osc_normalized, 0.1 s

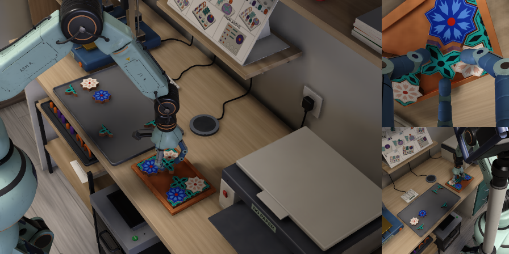R 438 -211 55, 1 1 -100, 85 52 1, 44, tips 0 -30 147, 25 16 147, -27 15 146. Base. Camera -239 -1265 1372, 43 59 -68, 82 -57 3

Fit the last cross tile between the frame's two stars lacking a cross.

[0.000, -0.002, -0.015, 0.000, 0.000, 0.000, 0.59, 0.000, 0.000, 0.000, 0.000, 0.000, 0.000, 0.000, 0.000, 0.000, 0.000, 0.000, 0.000]
